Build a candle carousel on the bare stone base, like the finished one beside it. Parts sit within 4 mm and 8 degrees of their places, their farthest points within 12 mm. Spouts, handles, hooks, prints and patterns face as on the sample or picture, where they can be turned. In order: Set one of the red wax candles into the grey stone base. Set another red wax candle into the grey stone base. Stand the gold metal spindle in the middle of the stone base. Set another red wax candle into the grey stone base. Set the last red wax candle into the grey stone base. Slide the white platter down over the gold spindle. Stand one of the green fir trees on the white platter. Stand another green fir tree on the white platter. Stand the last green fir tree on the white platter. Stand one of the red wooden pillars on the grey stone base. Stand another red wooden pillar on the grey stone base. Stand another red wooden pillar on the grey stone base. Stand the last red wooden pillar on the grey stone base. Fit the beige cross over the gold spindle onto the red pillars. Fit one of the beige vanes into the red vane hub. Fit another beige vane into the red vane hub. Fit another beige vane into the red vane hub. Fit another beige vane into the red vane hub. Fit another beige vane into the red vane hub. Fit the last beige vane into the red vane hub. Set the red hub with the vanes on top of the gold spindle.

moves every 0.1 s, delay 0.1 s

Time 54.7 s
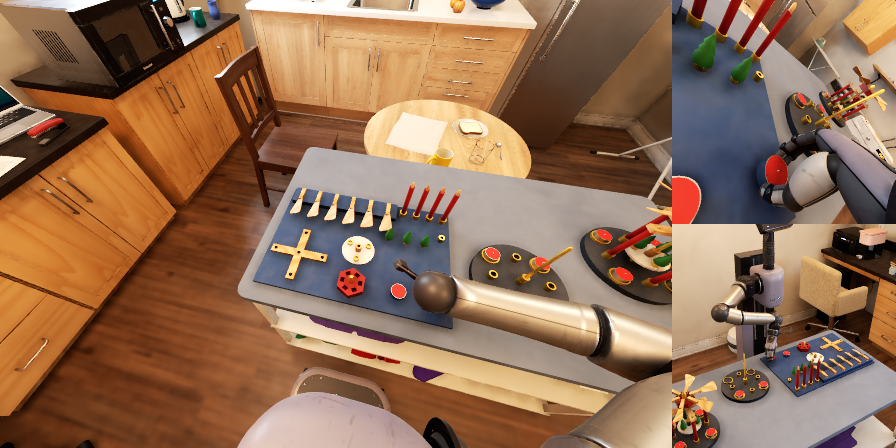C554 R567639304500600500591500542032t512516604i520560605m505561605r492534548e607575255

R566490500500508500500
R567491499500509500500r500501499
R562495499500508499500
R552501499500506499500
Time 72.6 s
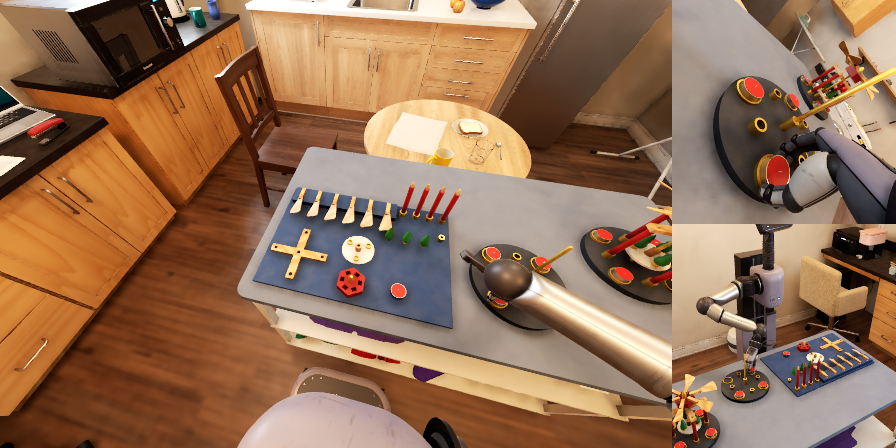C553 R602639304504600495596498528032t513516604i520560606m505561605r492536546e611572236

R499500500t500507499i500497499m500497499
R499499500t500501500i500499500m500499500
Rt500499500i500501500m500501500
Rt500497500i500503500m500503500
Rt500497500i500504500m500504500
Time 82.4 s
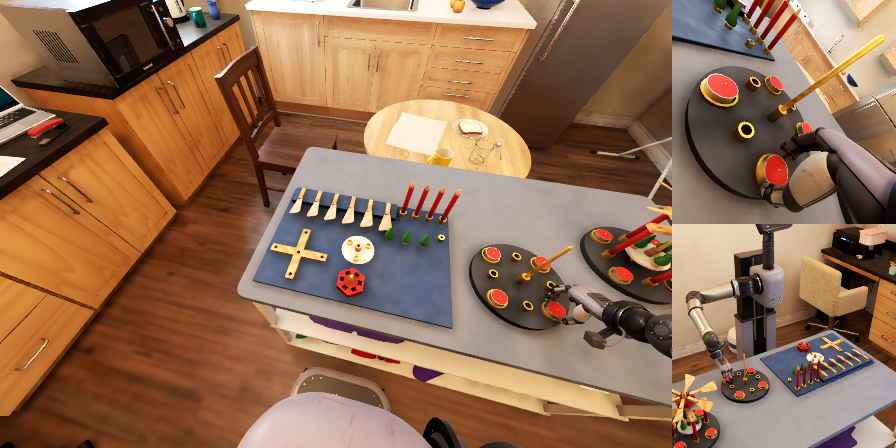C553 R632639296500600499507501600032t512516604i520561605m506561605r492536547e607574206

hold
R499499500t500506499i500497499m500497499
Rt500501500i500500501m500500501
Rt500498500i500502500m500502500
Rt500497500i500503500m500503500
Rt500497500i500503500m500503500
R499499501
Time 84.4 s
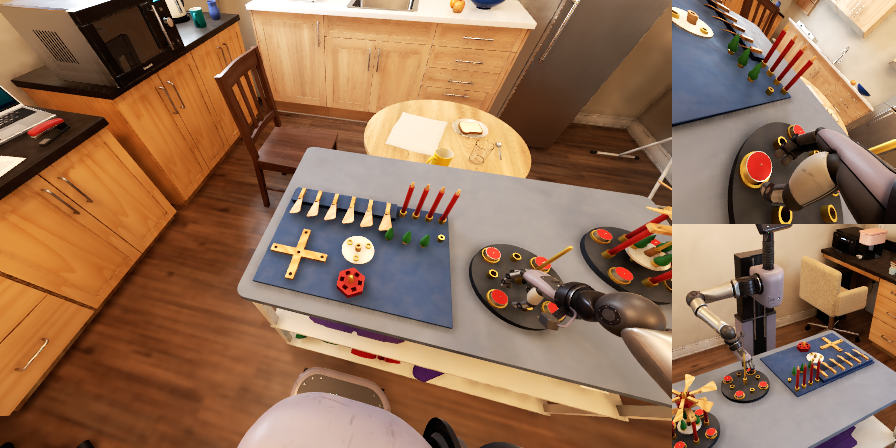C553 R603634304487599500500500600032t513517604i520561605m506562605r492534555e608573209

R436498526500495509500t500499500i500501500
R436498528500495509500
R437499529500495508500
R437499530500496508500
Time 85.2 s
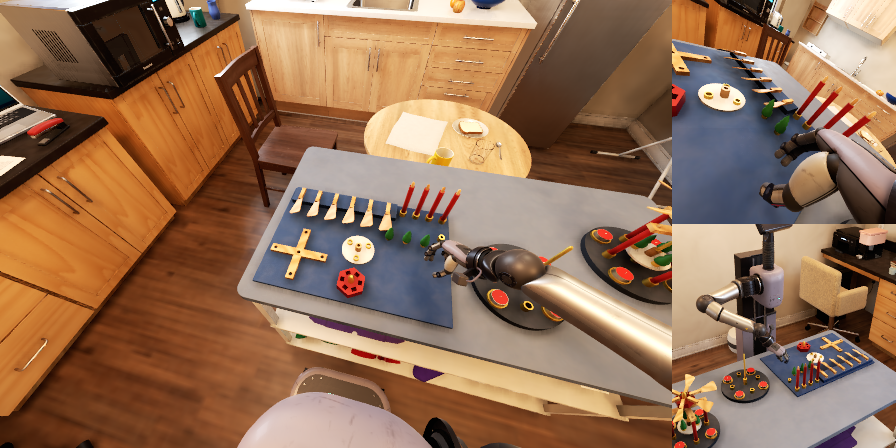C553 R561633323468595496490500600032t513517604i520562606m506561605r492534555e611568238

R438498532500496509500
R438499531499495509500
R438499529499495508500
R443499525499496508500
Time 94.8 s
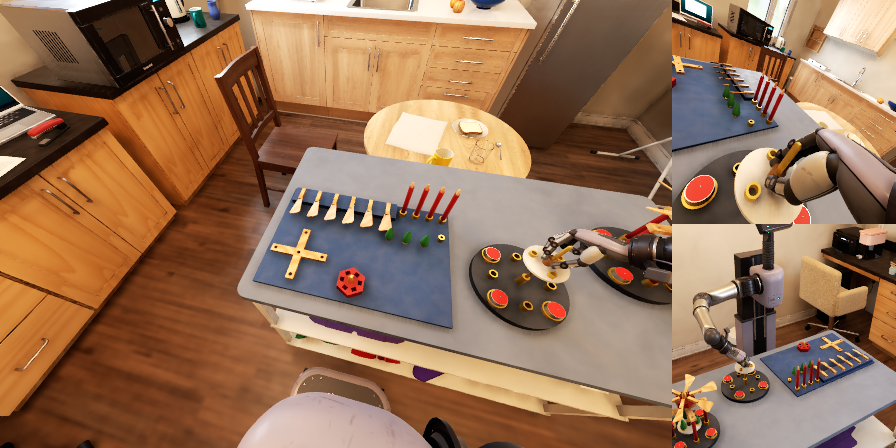C553 R620615315460592494477496597009t512526604i520547605m505550605r491536547e611568230

R499534499e499506507
R499523499e499506506
R499511500
R499505500
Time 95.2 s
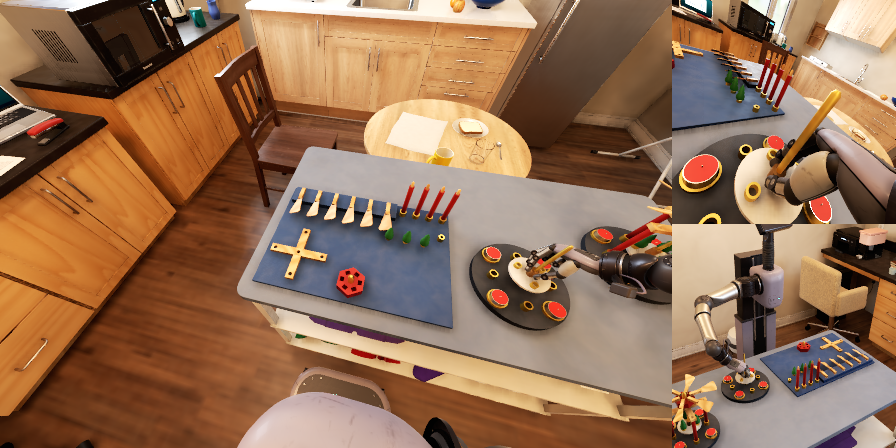C553 R620629315460592494476496597009t512526604i520547605m505550605r491536547e611570233

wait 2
R499499500t501512497i499495498m500493497
Rt500504499i500498499m500497499
Rt500499500i500501500m500501500
Rt500498500i500502500m500502500
Rt500497500i500503500m500503500
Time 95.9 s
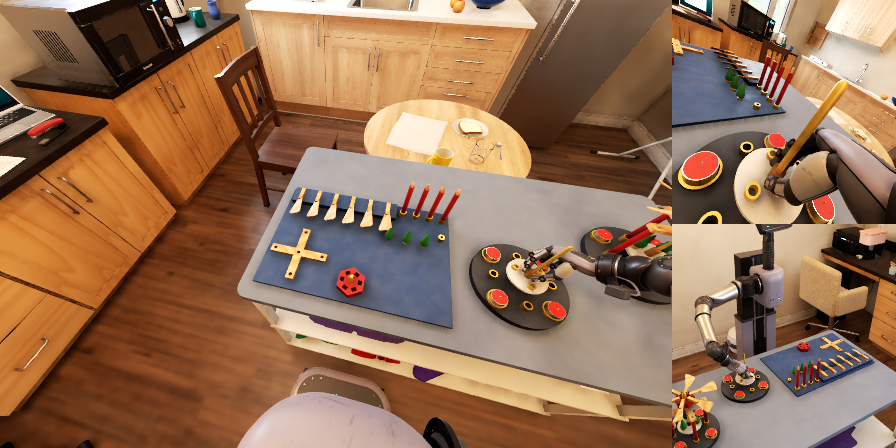C553 R620630315460592494477496597013t512524604i520548606m505552606r491536547e611571233

Rt500496500i500504500m500504500
hold
Rt501500500i500507500r500499503
R502495501t501495500i500511500m500507500r501498505
R506489502t501494500i500512500m500509500r501498506
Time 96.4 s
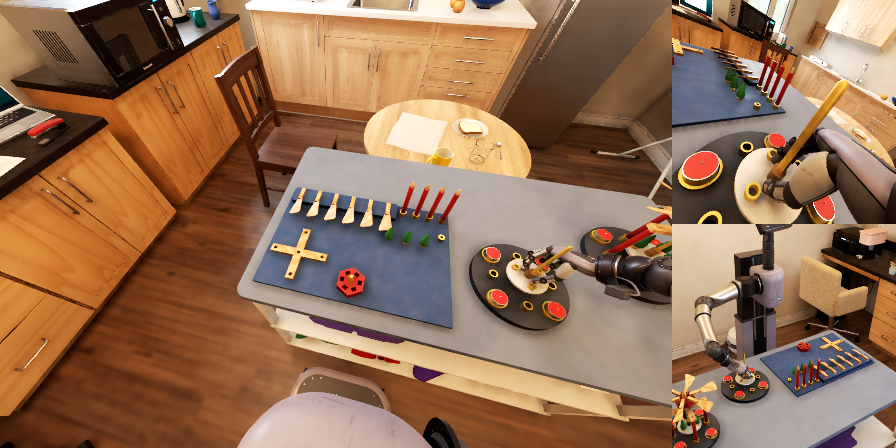C553 R620630315460592494477496597020t512521604i520552606m505555606r491536548e611571233

R508482511500500499500i500508500r500499505
R504478525501501497500t500496500
R493476538501503494500r500500502
R478476547501505491500
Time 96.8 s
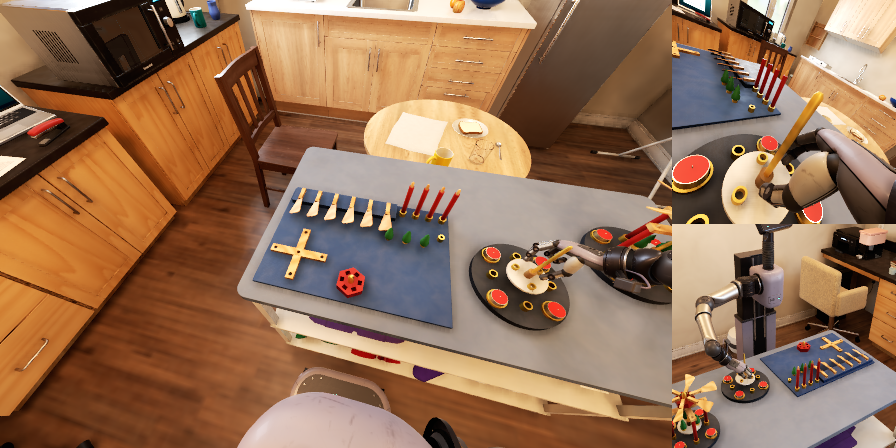C553 R623626318461592495477496597036t513515604i520564606m505564606r491534554e611570236

R461479546501506489500
R447484540501507488500
R437491530501507488500
R431498521502507488500
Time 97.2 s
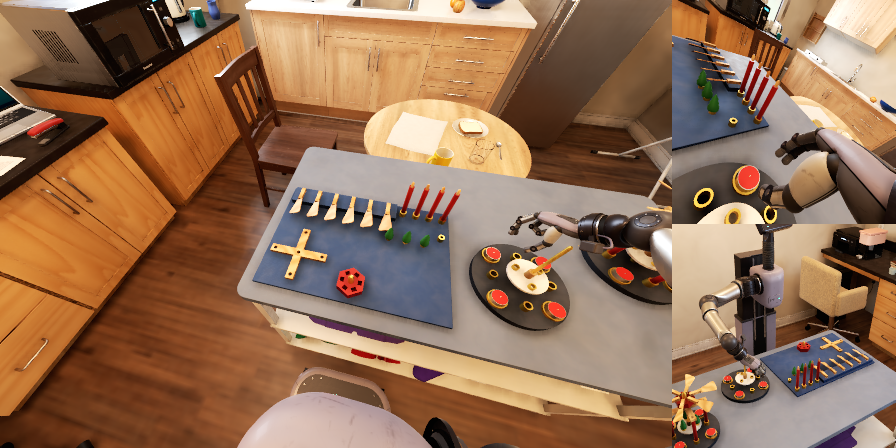C554 R613619333472596497482498598037t513515604i520564606m505564606r492534555e610566242

R428504515501506488500e498491507
R427509511501506489500e496490515
R428513509501507489500e493491525
R429516509501507489500e490491533
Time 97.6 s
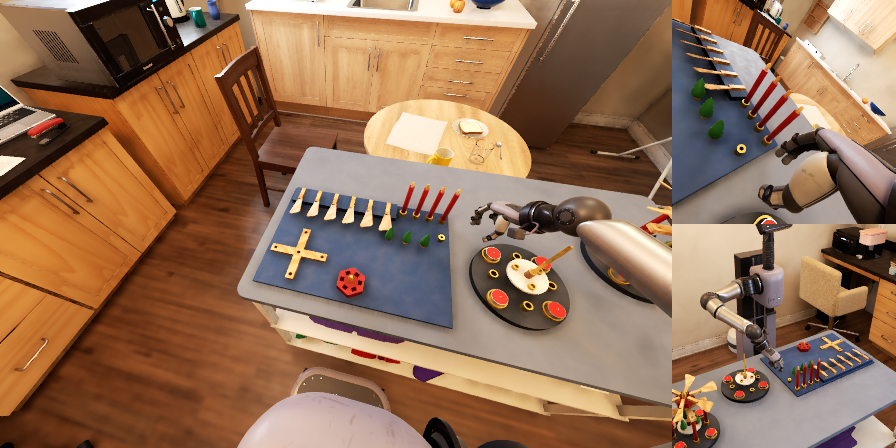C553 R591620340485599499489499599037t513514604i520564606m505564606r492534555e610563245

R436517509501507489500
R448517509500506491500
R465513508500504494500
hold
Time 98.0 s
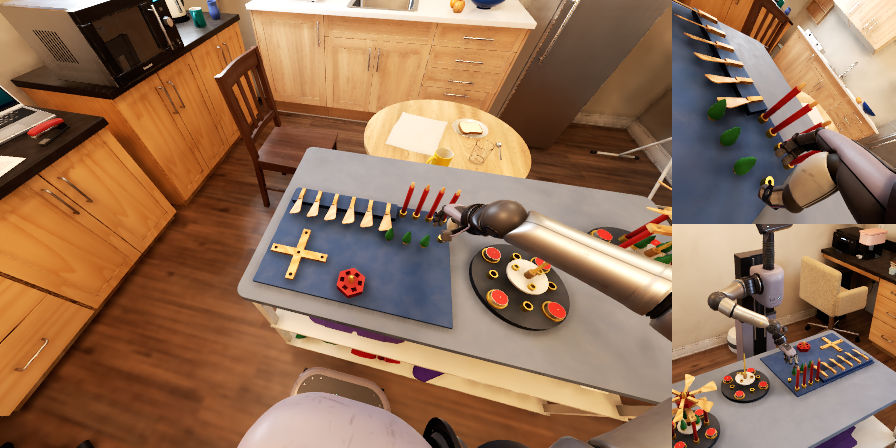C554 R570626343498600500497500600037t513514604i520564606m505564606r492534555e606560256

R493502502
R498500500
hold
hold
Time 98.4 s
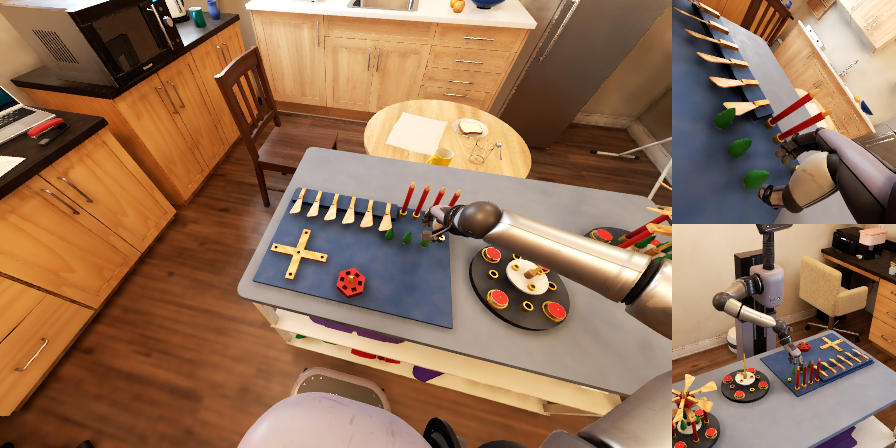C553 R566628344500600500498500600037t513514604i520564606m505564606r492534555e604560260

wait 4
R500509499
R500519499
R500526499
R500526499t500504500i500495500m500495500
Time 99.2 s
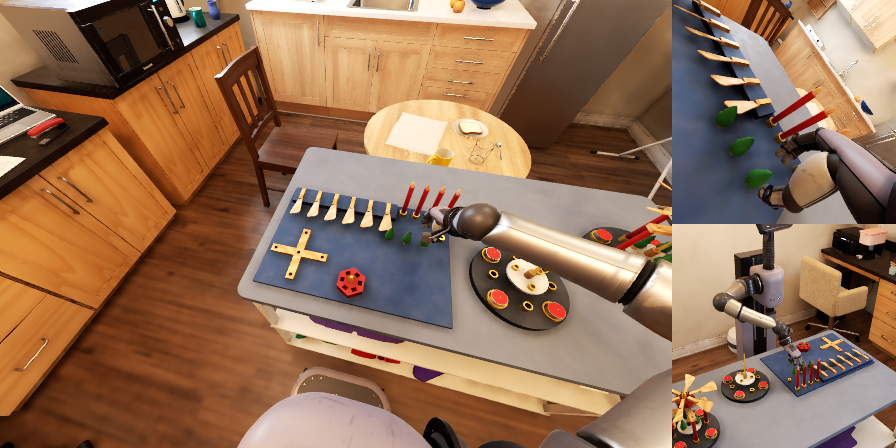C553 R566630344500600500498500600037t513514604i520564606m505564606r492534555e604561261

R499523499t500505500i500494500
R499520499t500505500i500494500m500494500
R499513500t500504500i500494500m500494500
Rt500504500i500494500m500494500
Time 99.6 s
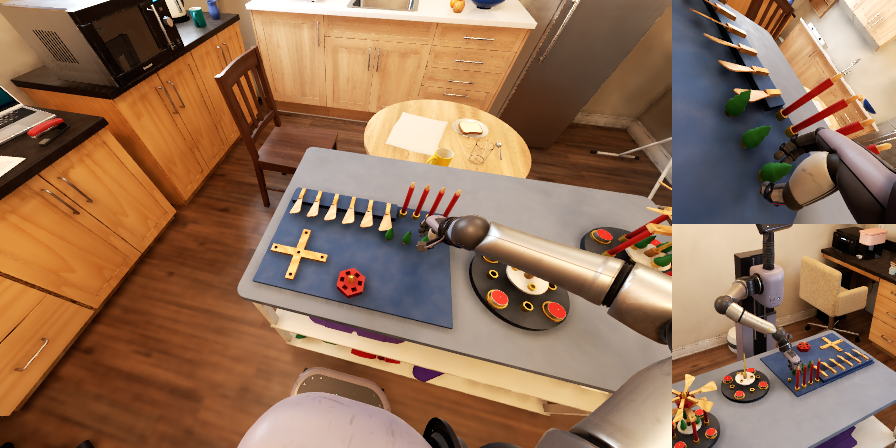C554 R566639344500600500498500600028t513519604i520559606m505560606r492534555e604564263

Rt500504500i500494500m500494500
Rt500504500i500494500m500494500
Rt500499500i500499500m500494500
Rt500504499i499497499m500498499
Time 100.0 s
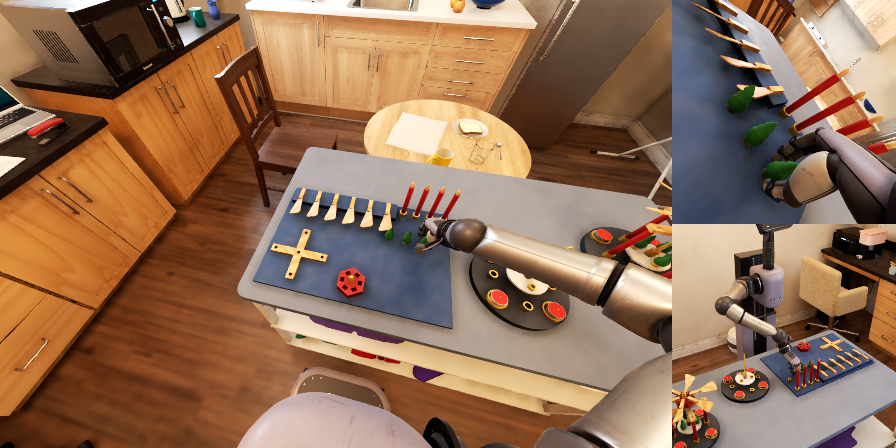C554 R566641344500600500498500600019t513521605i520553606m505553606r492534555e603564263

Rt501509498i499496498m500497498r500500499
Rt501512497i499495498m500497497r500500497
Rm500496498
Ri499494499m500495498
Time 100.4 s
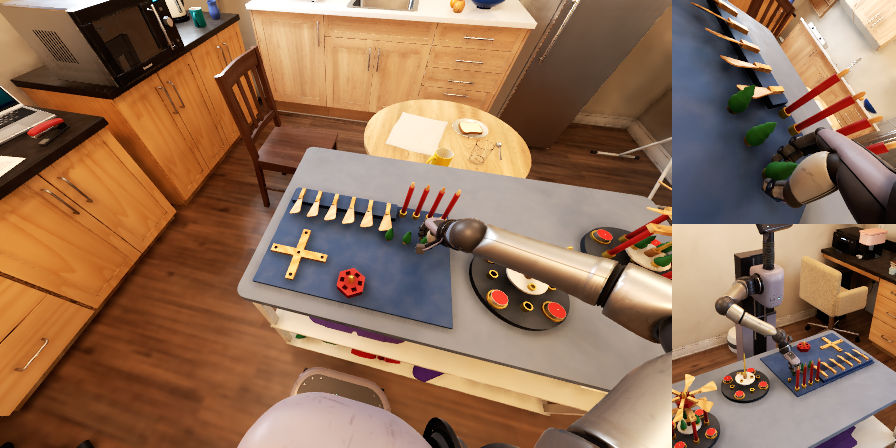C554 R566641344500600500498500600018t513522604i520552605m505553605r492534554e603564263

Ri499493498r500500498
Rt501511498m500494498r500500498
Rr500500498
Rr500500498
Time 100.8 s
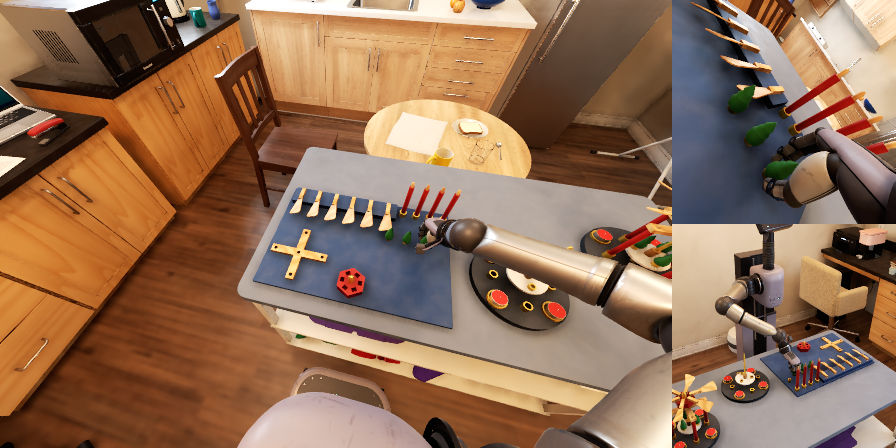C554 R566641344500600500498500600017t513522604i520552606m505552605r492534551e603564263

R499496499t501512497r500500498
R500489499r500501498
R507482498
R519477497
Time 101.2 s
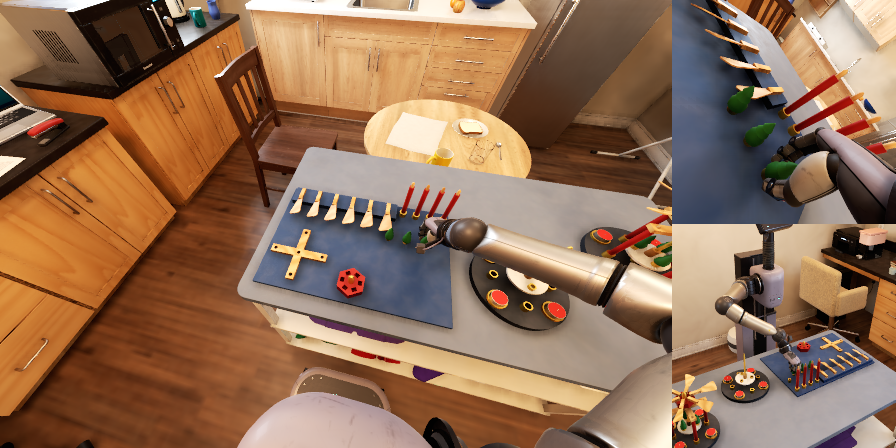C554 R566639344500600500498500600017t513522605i520552605m505552605r492534549e604564263

R535474496
R548472496r500501499e512493469
R557471496e512497467
R560472496
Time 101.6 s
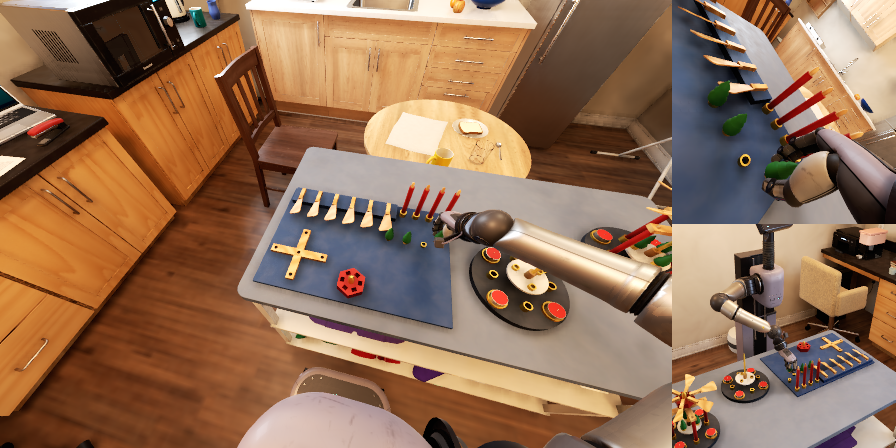C554 R575632343500600500498500600017t513522605i520552605m505552605r492535548e606561256

R562474495
R563476493
R563479490
R563482486500500499500
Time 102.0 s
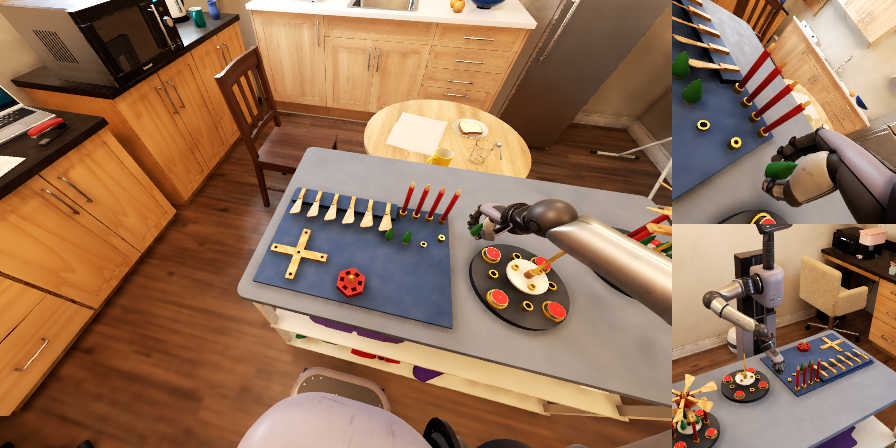C553 R596623341500600500499500600017t513522605i520552605m505552605r492536547e609561246

R562487480
R559494472
R551503463
R540512455499500499500
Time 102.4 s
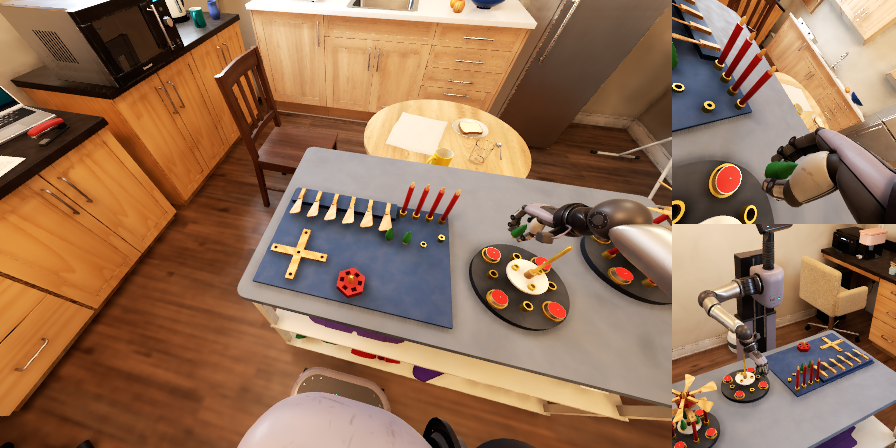C554 R617618335500600500499500600017t513522605i520552605m505552605r492536547e611562239

R526517454
R513520459
R504516471
R500510485
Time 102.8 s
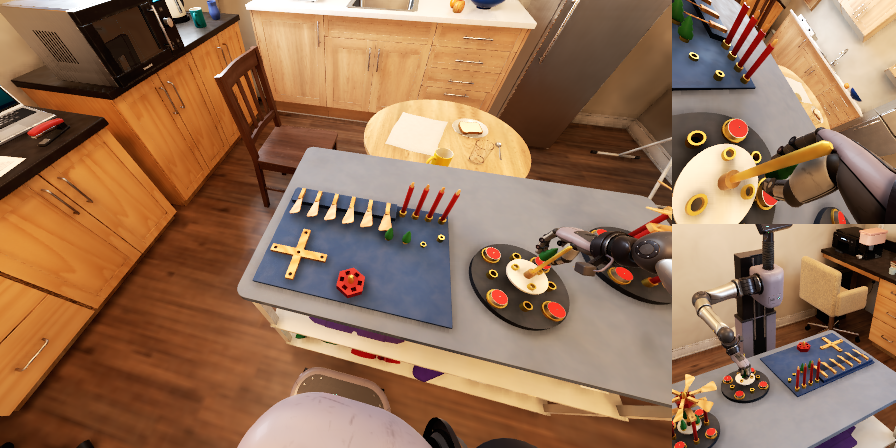C553 R628623321501600500499500600017t513522605i520552605m505552605r492536547e611567227

hold
R498501499
hold
hold
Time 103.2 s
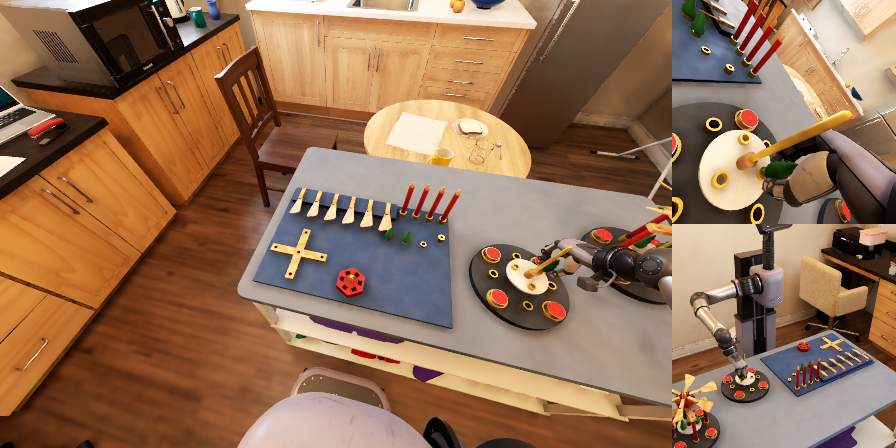C553 R628626317501600499499501600017t513522605i520552605m505552605r492536547e611569223

R499499500
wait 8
R498500502501500501500
R498502503
R499504502
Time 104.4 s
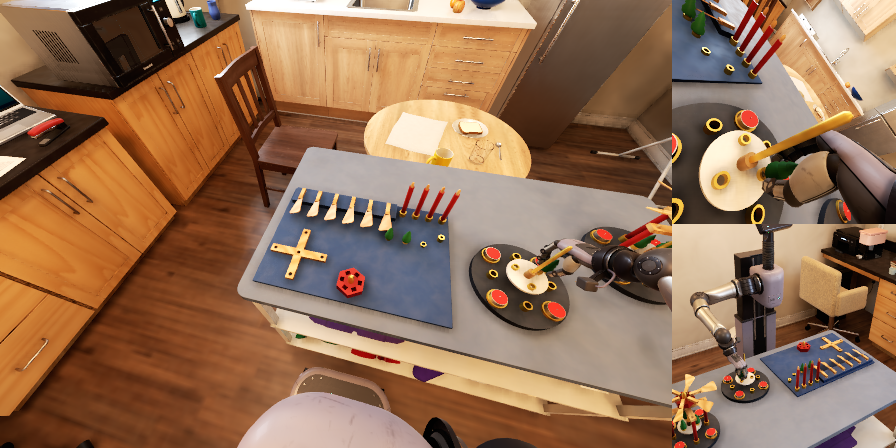C553 R628626317501600500499500600017t513522605i520552605m505552605r492536547e611569223

R499506501500500501500
R499507500
R499507500
R499506500t502513496r500501500
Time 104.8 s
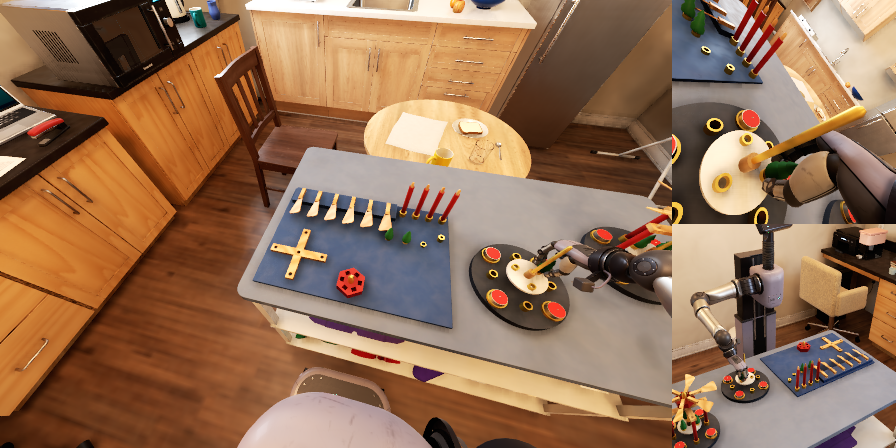C553 R628628317499600500499500600017t513522605i520552605m505552605r492536547e611569224

hold
hold
hold
R499499500t501510498i499495499m500496499
R499498500t500504499i500498499m500498499
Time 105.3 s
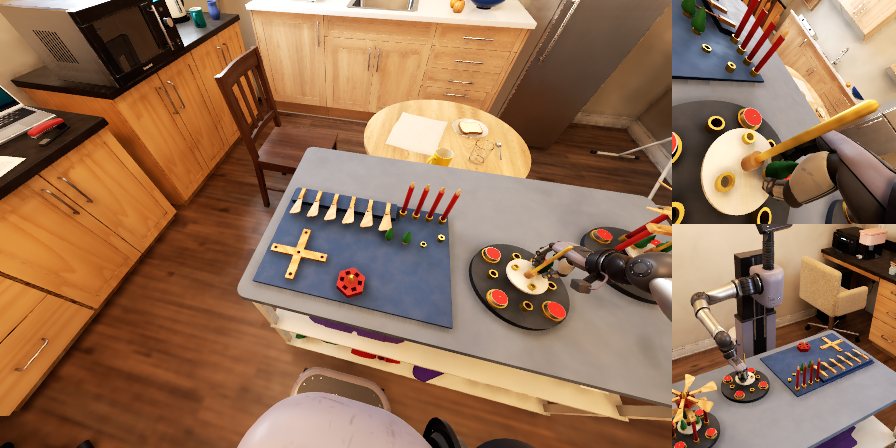C553 R628629317499600500499500600017t513523604i520552605m505552605r492537547e611569225

Rt500499500i500501500m500501500
Rt500498500i500502500m500502500
Rt500497500i500503500m500503500
Rt500497500i500503500m500503500
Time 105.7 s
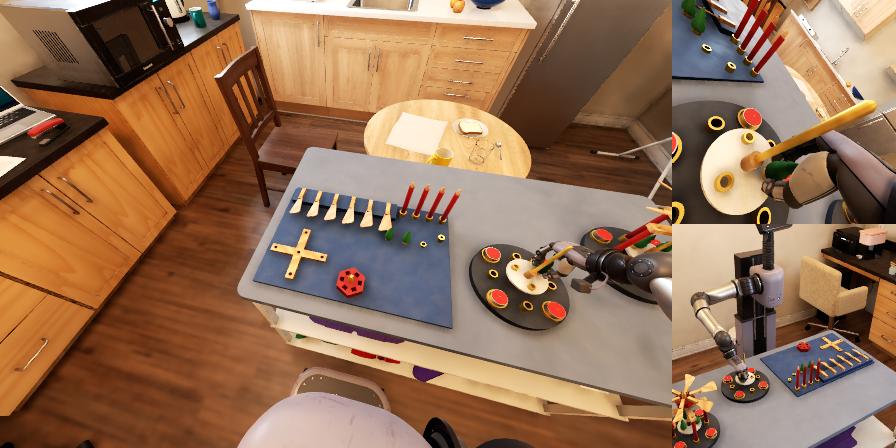C553 R628629317499600500499500600020t513521604i521554606m505554606r492537547e611569225

Ri500503500m500503500
Rt500501500i500503500m500503500r500499504
R501493499t500496500i499508500m500508500
R503483499r500499504
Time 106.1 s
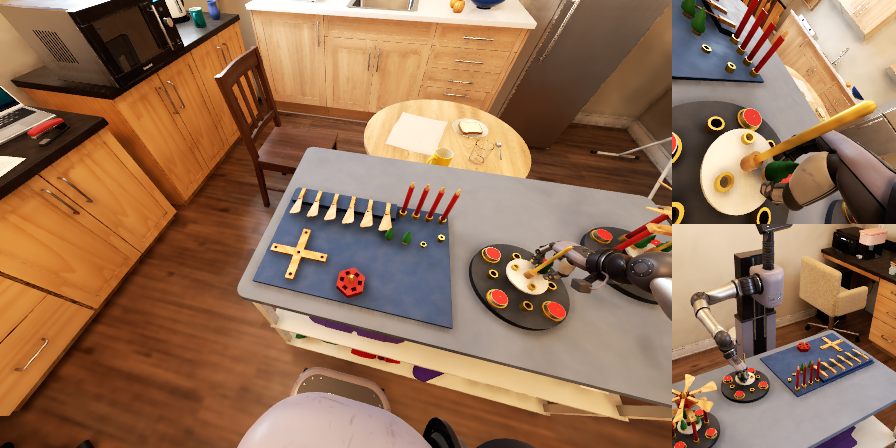C553 R628629317499600500499500600026t513518604i521557606m506557606r492536548e611569225

R500467497500502498500r500499504
R493453493500505496500r500499504
R480445492500509493500r500499503
R467444494500511492500r500499502
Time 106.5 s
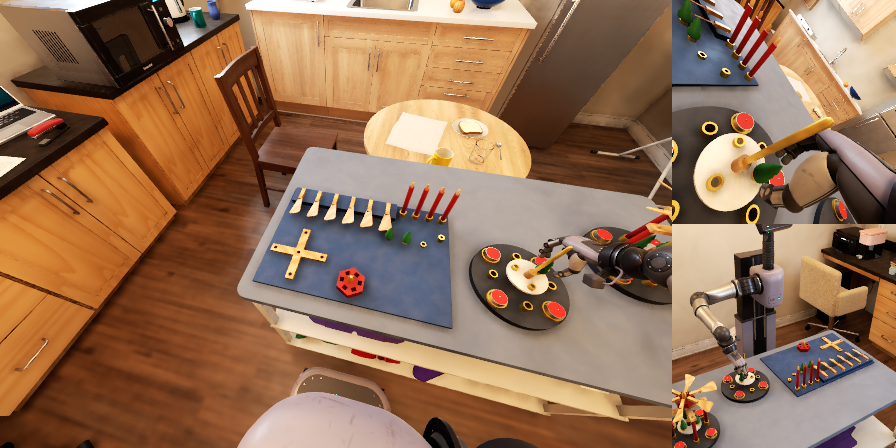C553 R628621316501600500500500600037t513515604i520564606m506564606r492535553e611569222

R453453501499512492500
R443466509499512492500
R436483517499512492500
R434498523499512492500
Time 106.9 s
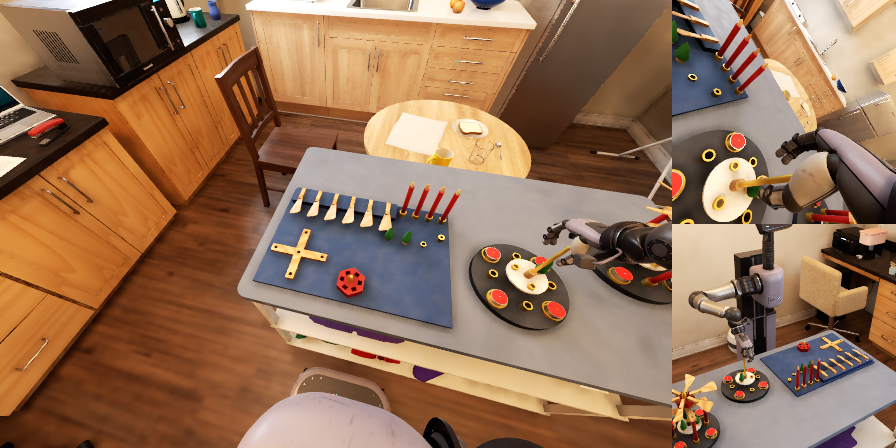C553 R615605316510600498513500599037t513515604i520564606m506564606r492534555e611569220

R434511527498512492500e500476553
R435520530498512492500
R437526532498512493500
R438528533498512493500
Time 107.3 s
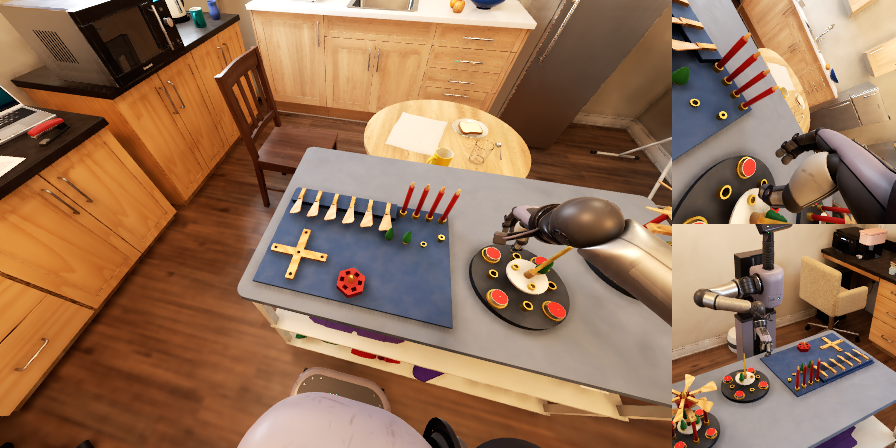C553 R595606324519598494527500596037t513515604i520564606m506564606r492534555e611561235

R440530533498512493500
R441531533498512493500e460494583
R441532532498511493500e454504578
R441532532498509494500
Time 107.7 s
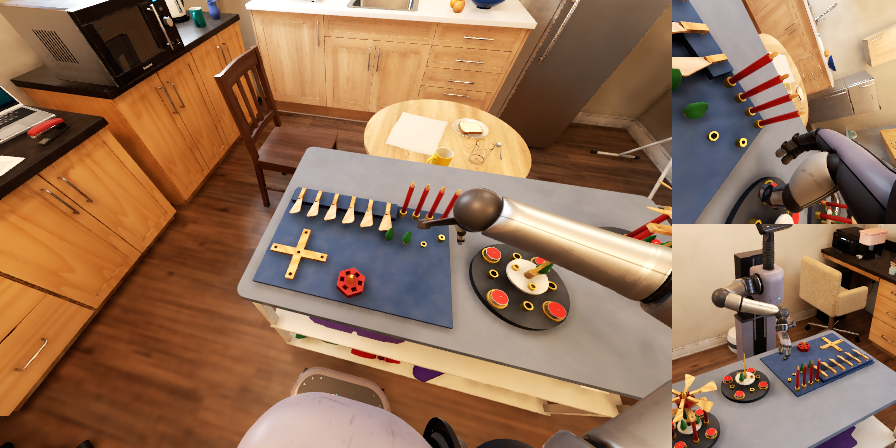C554 R575616335526596488540500592037t513515604i520564606m506564606r492534555e602555263

R445528528498506496500
R454523522
R468515514
R482508507
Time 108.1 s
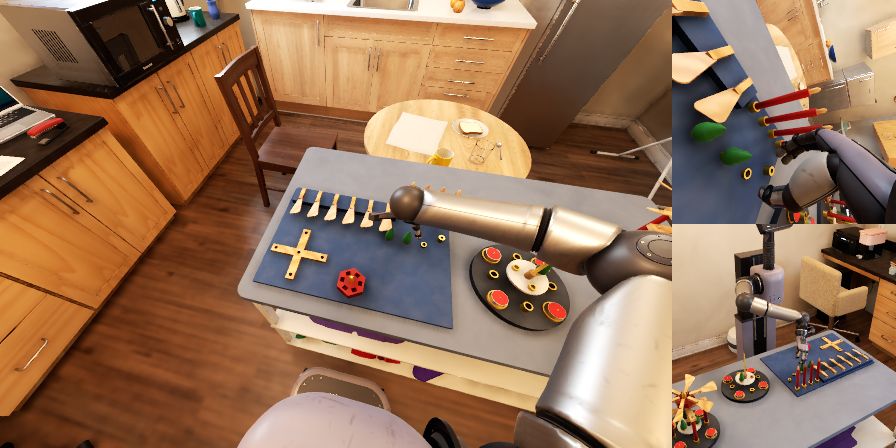C554 R558626345530594483548500588037t513515604i520564606m506564606r492534555e587558283

R493503502
hold
hold
hold
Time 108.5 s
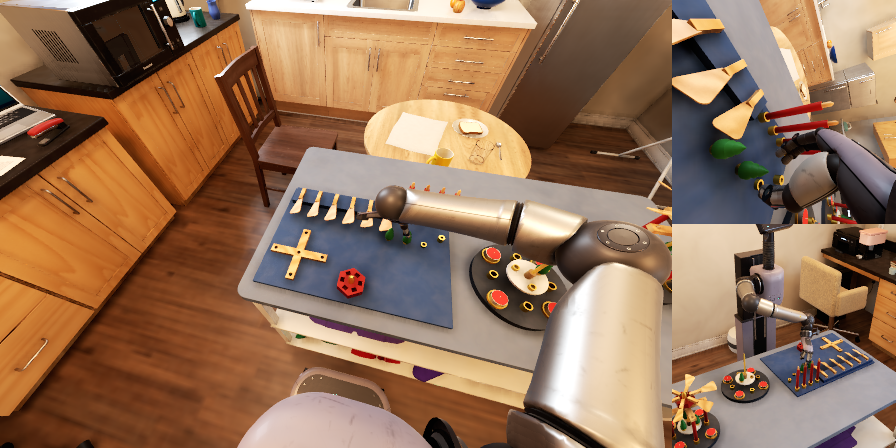C554 R553628347530594483548500588037t513515604i520564606m506564606r492534555e583560287

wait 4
R500509500501501500500
R500519500e498513503
R500526499e497515504
R499525500t500504500i500495500m500495500e498516503
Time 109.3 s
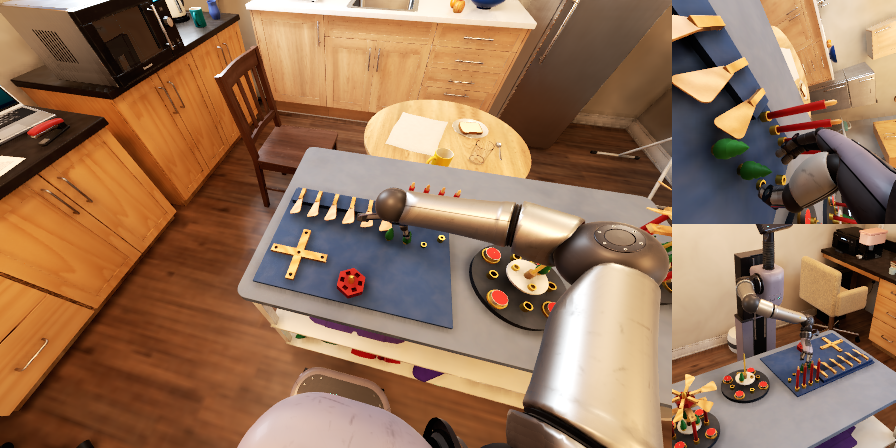C554 R554631347530594483549500587037t513515604i520564606m506564606r492534555e583561287

R499522499t500505500i500494500m500494500
R499519499m500494499
R499513499t500504500i500494499m500494499
Rt500504500i500494500m500494500
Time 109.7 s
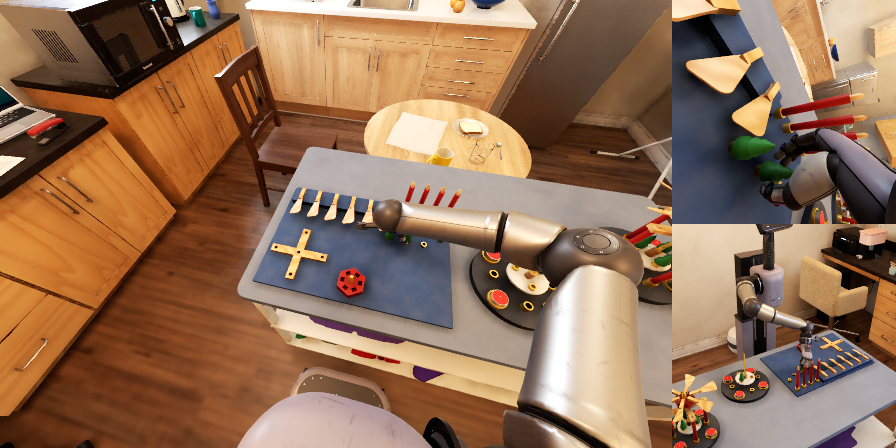C554 R554638347530594484549500587028t513518604i520559606m506559606r492534555e582565288

Rt500504500i500495500
Rt500504500i500496500m500495500
Rt500499500i500498500
Rt500504499i500497499m500498499
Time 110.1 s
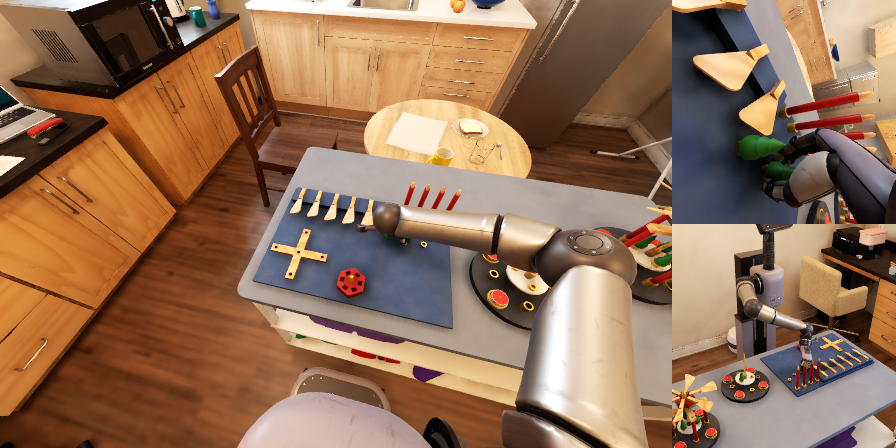C554 R554640347530594484549500587020t513521605i520554606m506554606r492534555e581566288

Rt500509498i500496499m500497498r500500498
Rt501513497i499495498m499496498
Rm499495498r500500497
Rt501512497i499494498m499494498
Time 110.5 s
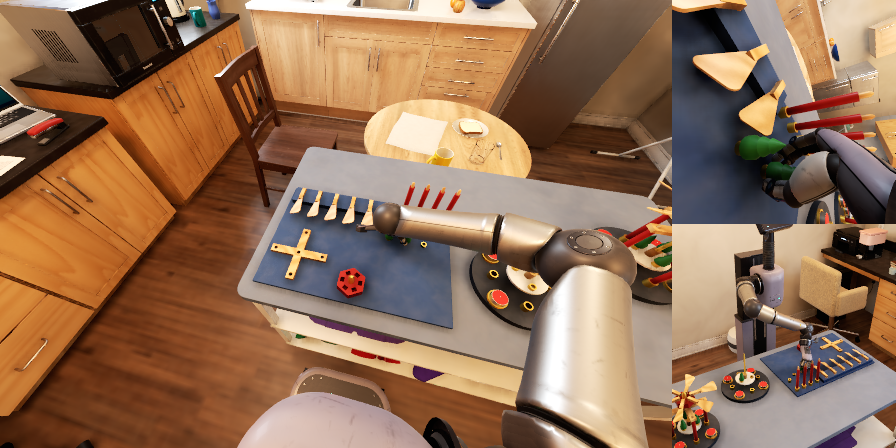C554 R554640347530594484549500587018t513522604i520553605m505553605r492534554e581566288

Rm500494498r500500498
Rr500500498
Rr500500498
hold
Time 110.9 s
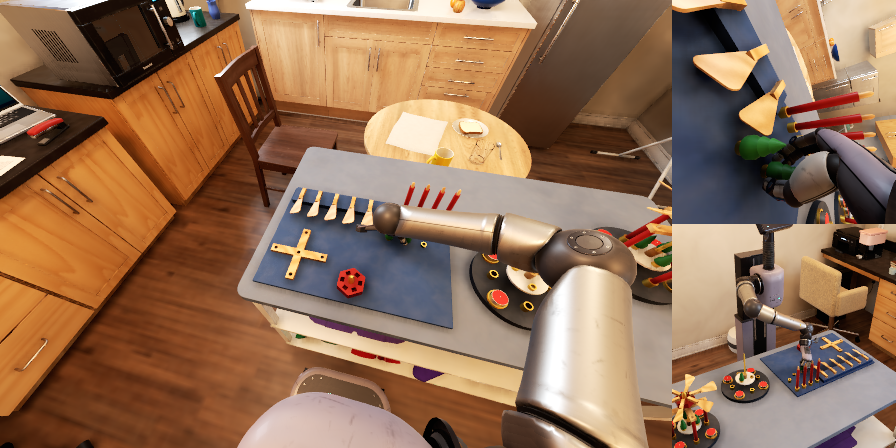C554 R554640347530594484549500587017t513523604i520553605m505553605r492534551e581566288

R499496500r500500498
R500490499
R507485497500501500500
R519484492500503500500r500501498
R534485486500505500500
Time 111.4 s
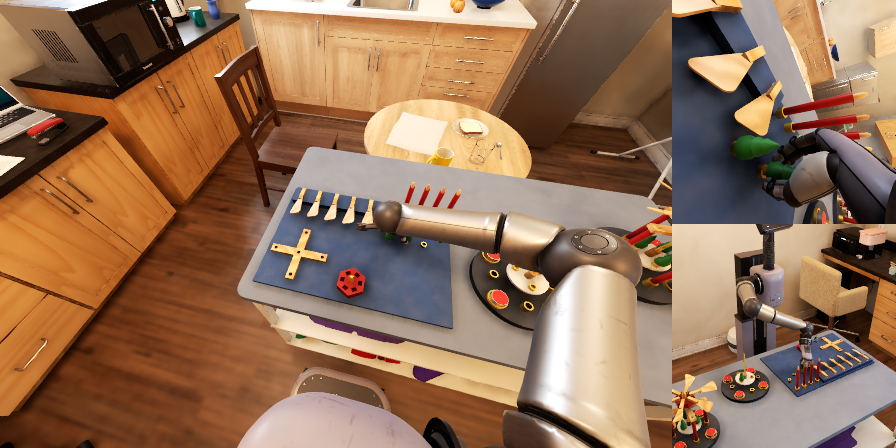C554 R554638347530594484549500587017t513523604i520553605m505553605r492534549e582565288

R547486481500506500500e533493471
R555486477500507500500
R559487475500507499500r500501500
R560487475500507499500
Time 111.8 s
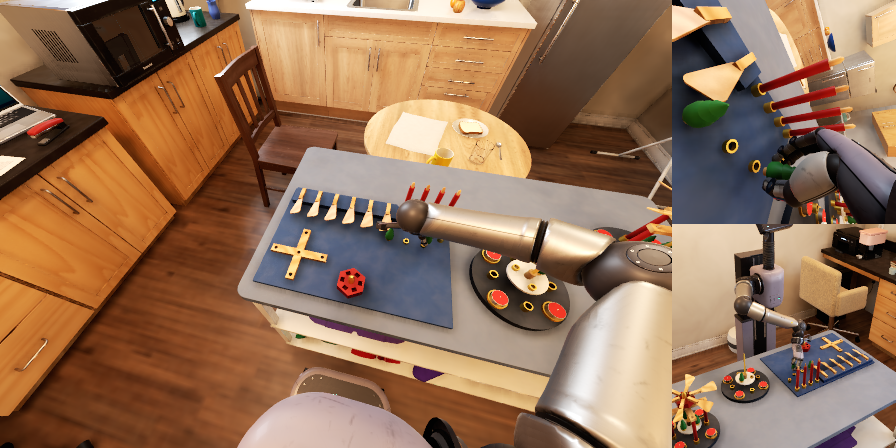C554 R568634341529594482554500584017t513523604i520553605m505553605r492535547e592562279

R560488475499507499500e531497456
R559488474499508500500
R560488473499508500500
R559488473500508499500
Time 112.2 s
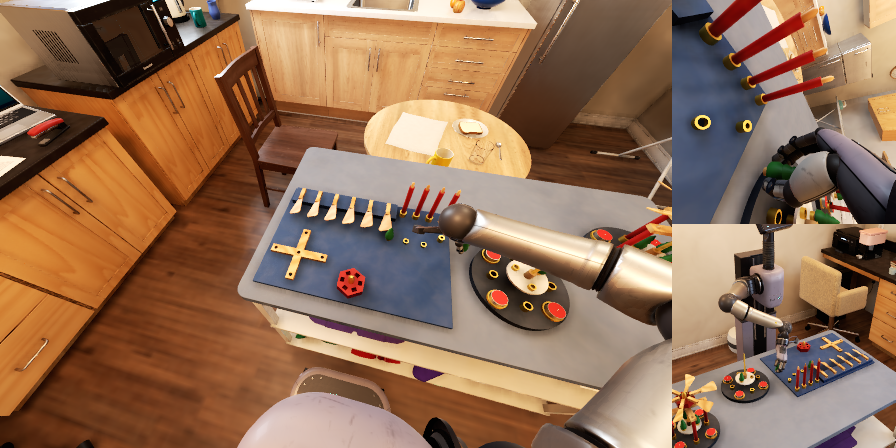C554 R588630333527594479561500579017t513523604i520553605m505553605r492536547e602560265

R558489473500507499500
R552492475500506499500
R542495479499505500500
R528498486500504500500
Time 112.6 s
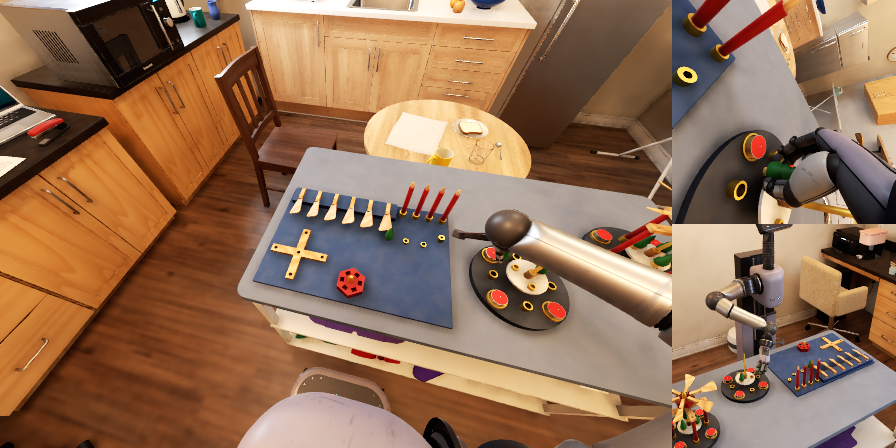C553 R607626324526594477567500574017t513523604i520553605m505553605r492536547e608561250

R514499492
R505499497500501499500
hold
hold
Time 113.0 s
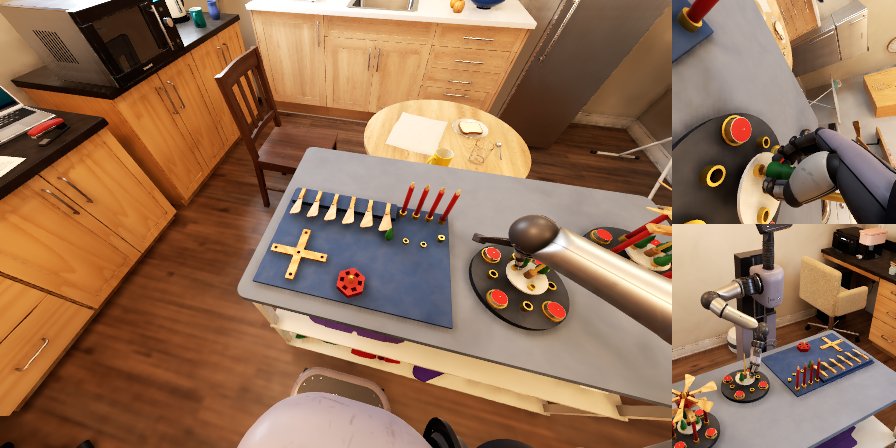C553 R615626320525594476570500572017t513523604i520553605m505553605r492536547e610562245

hold
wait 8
R500500500500500501500
R500500500500500503500
R500502500501500504500
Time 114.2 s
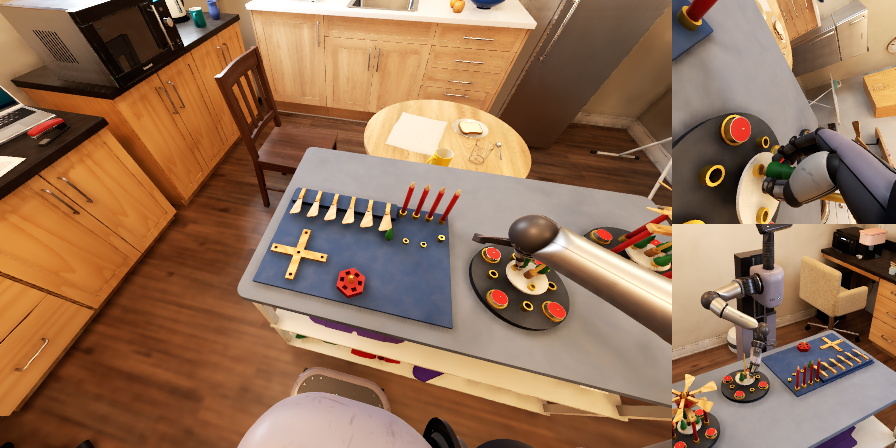C553 R615626320525594476570500572017t513523604i520553605m505553605r492536547e610562245

R500503500
R499505500
R499506499
R499507500
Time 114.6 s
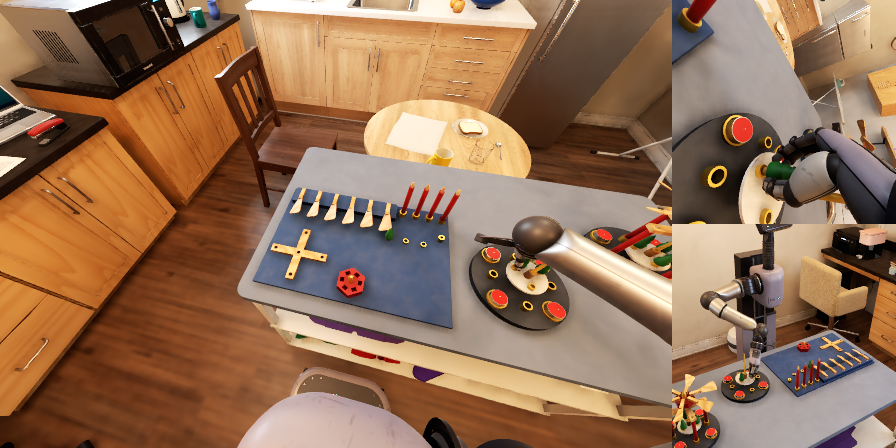C553 R615627320522595477570502572017t513523604i520553605m505553605r492536547e610562244

R499506500e500504501
R499504500e500505501
hold
hold
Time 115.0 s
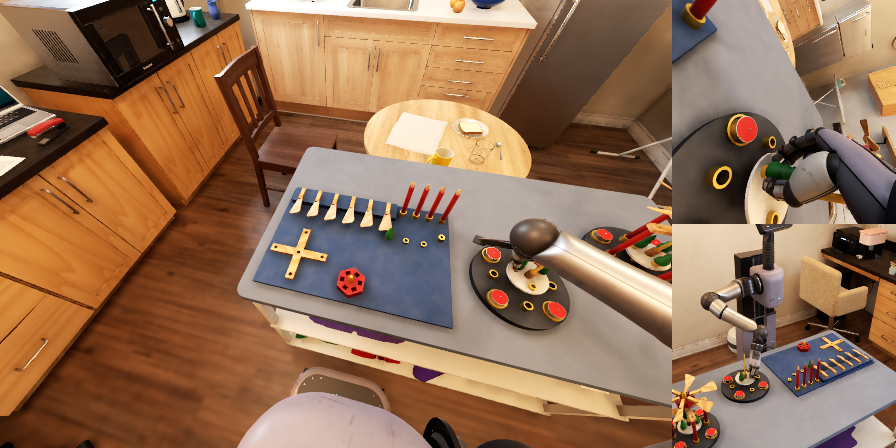C553 R615629320522595477570502572017t513523604i520553605m505553605r492536547e610563244

hold
hold
hold
hold
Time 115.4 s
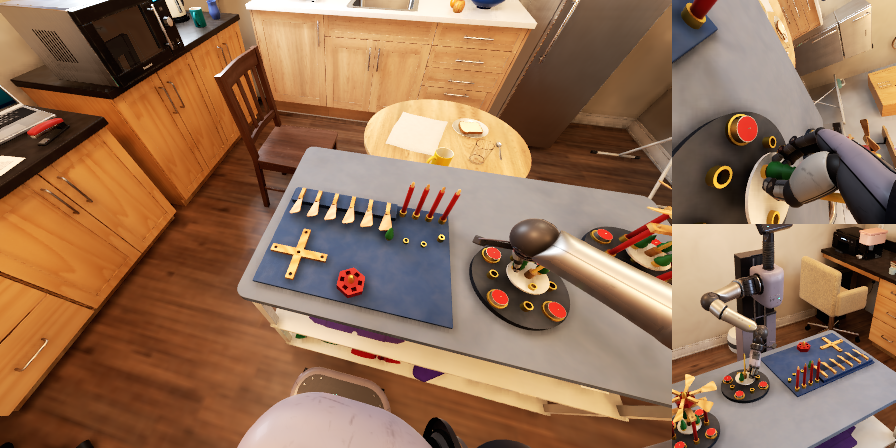C553 R615629320522595477570502572017t513523604i520553605m505553605r492536547e610563244

R499499500t501508498i499496499m500496499
Rt500502500i500499500m500499500
R499498500t500499500i500501500m500501500
Rt500498500i500502500m500502500
Rt500497500i500503500m500503500
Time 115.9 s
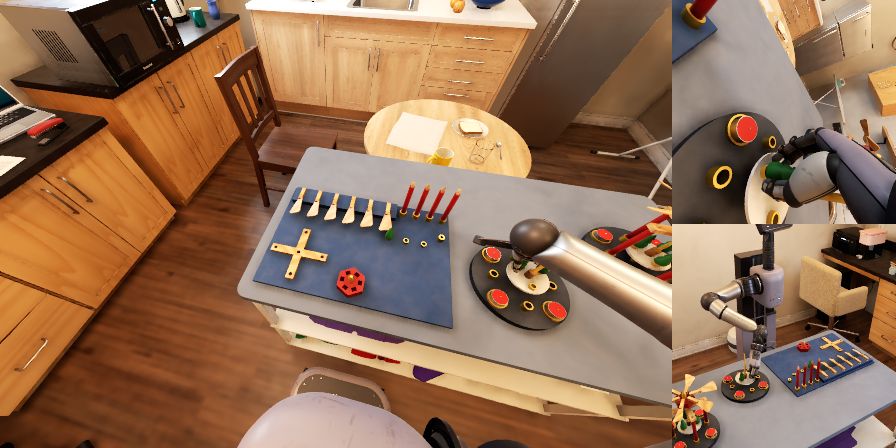C553 R615629320522595477570502572020t513521605i520554605m505554606r492536547e610563244

Ri500503500
Ri500503500m500504500r500500501
Rt500501500r500499504
Rt500501500
